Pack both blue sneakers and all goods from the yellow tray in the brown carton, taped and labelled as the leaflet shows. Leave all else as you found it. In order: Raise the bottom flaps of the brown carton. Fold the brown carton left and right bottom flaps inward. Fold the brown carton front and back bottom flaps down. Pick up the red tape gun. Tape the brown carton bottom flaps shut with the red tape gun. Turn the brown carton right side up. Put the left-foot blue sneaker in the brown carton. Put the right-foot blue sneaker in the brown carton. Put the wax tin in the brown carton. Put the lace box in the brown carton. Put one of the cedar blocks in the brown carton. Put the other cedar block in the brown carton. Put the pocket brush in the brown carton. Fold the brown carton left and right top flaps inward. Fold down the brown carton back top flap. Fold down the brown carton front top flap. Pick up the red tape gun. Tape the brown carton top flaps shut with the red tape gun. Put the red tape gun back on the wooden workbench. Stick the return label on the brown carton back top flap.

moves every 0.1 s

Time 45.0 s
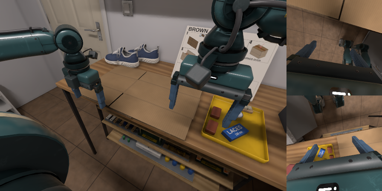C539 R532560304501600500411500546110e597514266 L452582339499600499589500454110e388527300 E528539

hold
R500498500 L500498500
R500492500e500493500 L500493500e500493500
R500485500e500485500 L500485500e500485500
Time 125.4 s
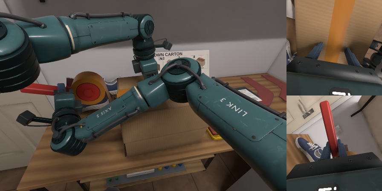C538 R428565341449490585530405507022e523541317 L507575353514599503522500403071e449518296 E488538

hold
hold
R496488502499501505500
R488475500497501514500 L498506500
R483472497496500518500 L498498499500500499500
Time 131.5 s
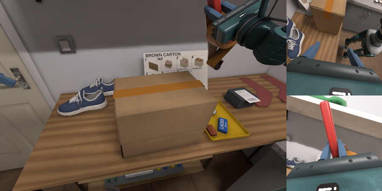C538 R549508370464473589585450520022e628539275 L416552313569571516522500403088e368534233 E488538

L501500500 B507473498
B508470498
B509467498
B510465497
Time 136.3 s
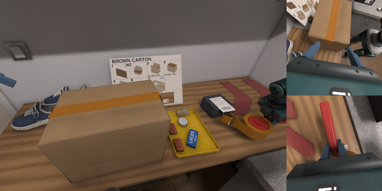C538 R647623353533594503505501400022e626545279 L416552313569571516522500403088e368534233 E488538

R504533498
R501526499499500501500
R500520499
R499515500500500501500
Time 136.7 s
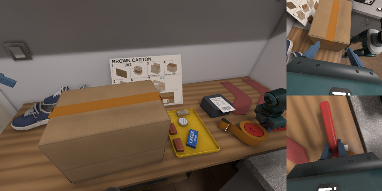C538 R648635353532595502505500400022e624549284 L416552313569571516522500403088e368534233 E488538

R499512500
R499506499
hold
hold
R500499500
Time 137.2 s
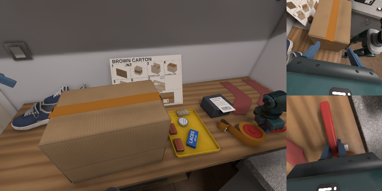C538 R647637353531595501504500400022e623550285 L416552313569571516522500403088e368534233 E488538

hold
hold
hold
R500499500
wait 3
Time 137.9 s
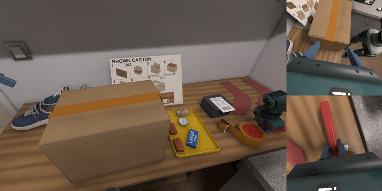C538 R647637353531595502505500400022e623550285 L416552313569571516522500403088e368534233 E488538

R500499500500500500528 L500501502500500499500
R500500500 L498504511498502495500
L497508522496504491500
L496511528496504489500
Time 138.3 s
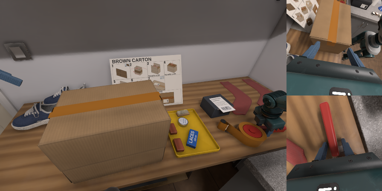C538 R647636353531595502504501400049e623550285 L415554319575565511519495402088e369534238 E488538

L497511528496504488500
L496511527497503488500
R499498500 L496511528498501489500
R495485500 L496511528498501490500
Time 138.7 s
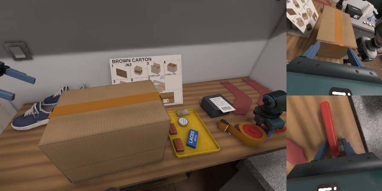C538 R647636353531595502505500400050e623550285 L413559331586551505513488402088e373538252 E488538

R490470499500500501500 L496511528499501489500e516517533
R487460499499500501500 L495514525502500488500e516524529
R484458501498500502503 L494518521504499488500e515528524
R472462507496500507500 L494519520505499487500e519528524
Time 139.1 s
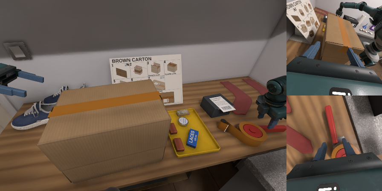C538 R641618354529596500504499400053e626545280 L411564341593535506511489401088e380547265 E488538

R458470512493501514506 L494520517505499487500e521525524
R445482517489501521500 L496523506504499490500e511523508
R436491520487501526504 L498525495504498493500e498526489
R431494520488501528500 L498525488505497494500e491527480
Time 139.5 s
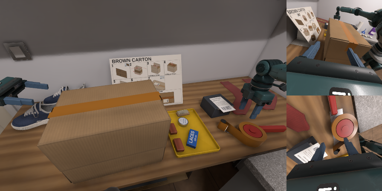C538 R616612361497599484505484401061e619545292 L409575342597521510511494401088e384558268 E488538

R430494518489502529506 L498525486504497494500e492525478
R430493516491501529500 L500523482503497497500e488521472
R431492512493501530507 L502520478502497500500e486519465
R432490504495501531500 L502518475501496502500e485514462
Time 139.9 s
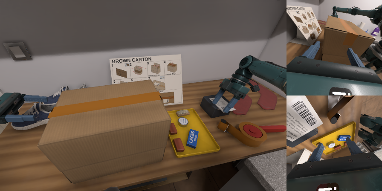C538 R586608366456585472513475404074e605549306 L410584334597517515516498401088e380568256 E488538

R433488496497501531505 L502518474501496502500e487511463
R434486488500502530500 L503518475501496502500
R436484482502502530505 L505518476500496502500
R437482478503502529500 L505517475500496502500e492504466
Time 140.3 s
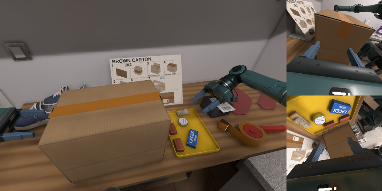C538 R558603360423558472521482404084e608556302 L412592324596520522522499402088e375571241 E488538

R437482477505501529504 L507516477501496501500e495506470
R438484475506500529500e509521483 L514515488502498495500e504516482
R440488475506499529500e501534485 L522514499503499489500e513529496
R441501479501500530500e486551490 L527514504503500487500e520537502
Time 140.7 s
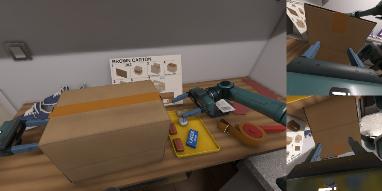C538 R531597349406522474526499403088e612565295 L419598319596510525525500403088e376577232 E488538

R447513484497500528500e472559492 L525512504503500487500e523536503
R468512491497500518500e477541494 L515507503502500491500e516523502
R489505496 L505503501e506509501
hold
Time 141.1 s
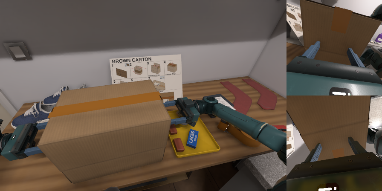C538 R520600346403500474526501403088e604582293 L424600320597500525525500403088e382588233 E488538

hold
R496500499 L504500501
R492500498e497505498 L508500502
R490501496499500500500e496508497 L510501503
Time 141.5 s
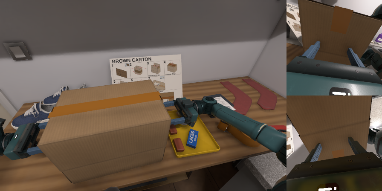C538 R518600345403500474526500403088e603583293 L426600321597500525525500403088e383588233 E488538

R490501496e496507497 L510501503
R490500497500501500500e497506497 L510500503
R491500497e497506497 L509500502
R494500498 L506500501
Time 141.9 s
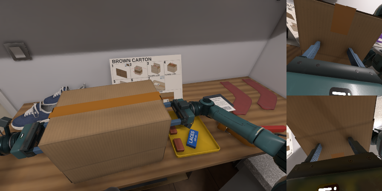C538 R514601344403500476524500403088e602586292 L430601322597500525525500403088e384589234 E488538

R497500499
L502500501500500500500
hold
hold
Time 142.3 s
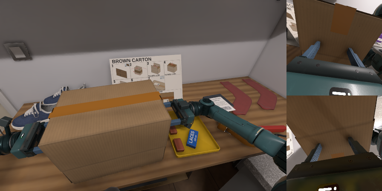C538 R514601344403500476524500403088e602586291 L430601322597500524524500403088e384589235 E488538

R496488498498499500500e500500500 L503488501499499500500
R495477497496499499500e501500499 L504477502497499499500
R495473497494499499500e501500498 L505473501494499498500e496495498
R496477496491499498500e501501499 L505476501491499497500e499499498
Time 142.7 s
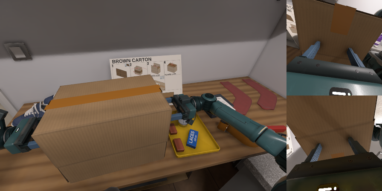C538 R514593344403500476524493403088e603586291 L430593322597500524524493403088e382587234 E488538

R495482496489499498500e501499500 L504482502489499497500e499499499
R495487496486500497500e501501499 L503487502486499496500e497496499
R495491496481500496500e499502499 L504491502481499495500e497496499
R496495496475499495500e500501500 L504494502475499494500e500500499
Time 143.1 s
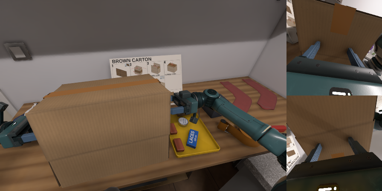C538 R514588344403501476522468408088e604585290 L430588322597500523522468408088e381585234 E488538

R495496496469500494500e499502499 L504496501469499492500e499500498
R495497495465500493500 L504498501465498491500e500501498
R495498495464500493500e500500499 L504499501464499491500e500499498
R496499496464500493500e500501499 L504500501464499492500e501501499
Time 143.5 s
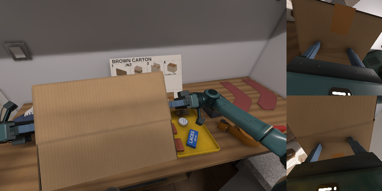C538 R514587343403501477515425435088e605585289 L430587321597499522514426435088e381585234 E488538

R495500496463500493500e500502499 L504501502463499492500e500500499
R496499496462500492500e500502499 L504502501462499492500e500501499
R495499496462500492500e499502499 L504502501461500492500e500500499
R496499496461500493500e499502499 L504502500460500492500e501501500
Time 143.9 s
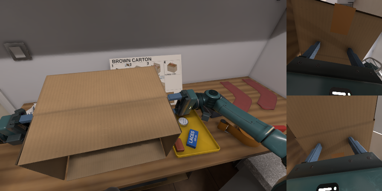C538 R515588342403501477502401485088e605585289 L430587322597499523503401485088e381585234 E488538

R496500496461500493500e499502499 L504502500460500492500e500500499
R496500496461500493500e499503499 L504503500460500492500e498498500
R495501497461500493500e499503499 L504503500461500492500e500500500
R495501497462501493500e498504498 L504503500462501492500e500500501
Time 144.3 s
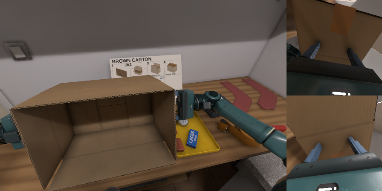C538 R515589341403502477489410541088e606585288 L430588321597500523490409541088e381585234 E488538

R496501498464501494500e499502498 L505503500464501492500e502503501
R496501497466501495500e498504498 L505503500466501492500e501501501
R496501498467501495500e499503498 L505504500468501493500e500499500
R495503498469501495500 L504505500470500493500e502503500
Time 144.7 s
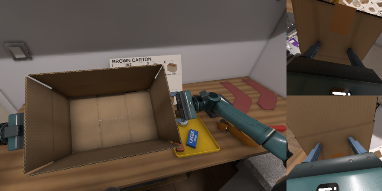C538 R515590340403501477480441579088e606586287 L430590321597500522482442579088e381585234 E488538

R495508499471502495500e498505498 L505509500472500494500e503505500
R496513499473502496500e496508496 L505514500474501494500e502503502
R495521499474502496500 L505521500475501494500
R495527500475502496500 L505527500477500494500e507509503
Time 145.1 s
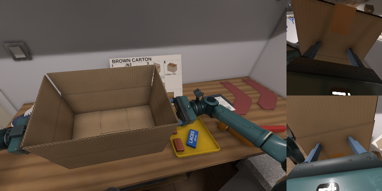C538 R515597340403501477477477595088e605587287 L430597321598500522479478595088e381586235 E488538

R495529499479502497500e491512497 L505530499480500495500e511514503
R496528499484502498500e489515495 L505529500485500496500e512513504
R496526500489502498500e489513496 L505526500490500497500
R496524500494502499500e491510498 L505523500494500498500
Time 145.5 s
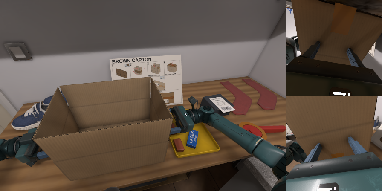C538 R515609340403500477477498597088e601592286 L430609321598500522478499597088e385591236 E488538

R495518500497502500500 L504517500
R495513500 L505512500
R496508500 L505508501
R496505500 L505505501
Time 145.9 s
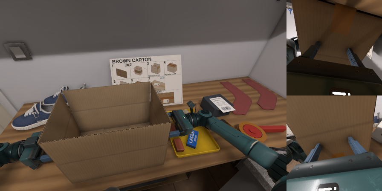C538 R515613340403500477477500597088e599594286 L430614321598500522478499598088e387592238 E488538

R496504500 L505503501
hold
hold
R497503500 L503503500
R503502502 L497502499
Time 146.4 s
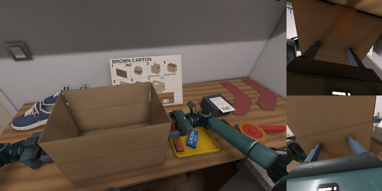C538 R515614340403499477477500597088e598594286 L429614321598499522478499598088e388593238 E488538

R511501503 L489501497
R519496504 L481496496
R522491503 L478491494
R524484502 L477484492
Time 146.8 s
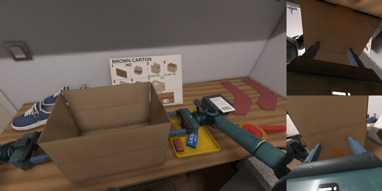C538 R523611341402500479479500598088e601592285 L422612319598500522478500598088e386591237 E488538

R525476500e514492493 L477476490
R526469498e517489492 L477469488e488489486
R526464497500499500500e517489491 L477464486e488488485
R526462497e515489491 L478462486
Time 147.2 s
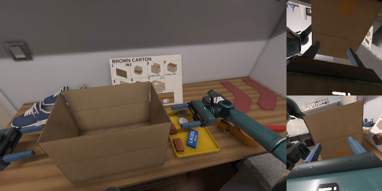C538 R534598341402500478478500598088e609587282 L412598314597500522478500597088e381586232 E488538

R523464496e513491491 L479464487e489485488
R514477497e507495494 L487477492e495493494
R505492499 L496492497
hold
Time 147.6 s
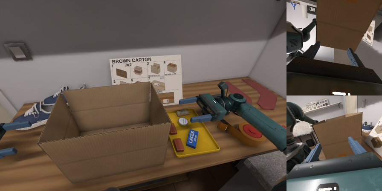C538 R539590340402500478478500598088e612585279 L407590311597500522478500597088e378582228 E488538

hold
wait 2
E508500
E532500
E566500
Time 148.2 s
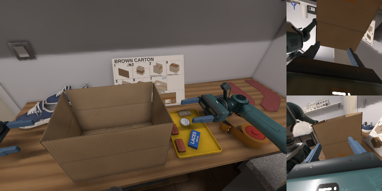C538 R543590339402500482482500598088e614585275 L411590314598500519481500598088e378582232 E490538

E597500
E615500
E614500
E593500
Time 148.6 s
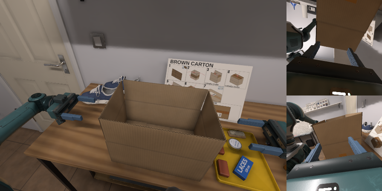C538 R586590311403500525525500597088e623585223 L455590345597500475525500597088e391582285 E515538

E559500
hold
hold
hold
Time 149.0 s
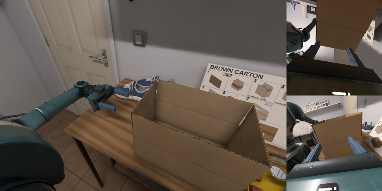C538 R600590292410500544544500590088e619585199 L480590352590500456544500590088e404582306 E527538

hold
hold
hold
L501504502512505503496
L501509505523510505492
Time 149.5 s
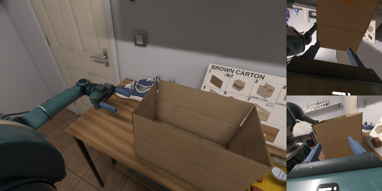C538 R601590292410500544544500590088e619585199 L480591352587508452549491587083e406581307 E527538

L502510507527513506500
L501511507527513505496
L500511507527514504500
L500511508527515504496
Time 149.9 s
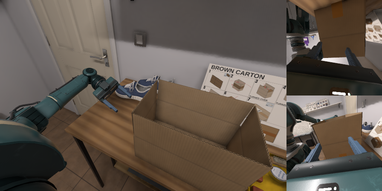C538 R601590292410500544544500590088e619585199 L480596355575534443566464566072e413579315 E527538

L500510509527515504500
L499510509526515503496
L498510509526516503500
L498509509525517503496e503485510
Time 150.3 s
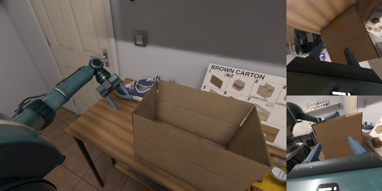C538 R601590292410500544544500590088e619585199 L480600359559559446580448530064e417575320 E527538

L498508509524518504500e501484509
L496507509524519504496
L495506509523520505500
L493504509521521505496e503489506
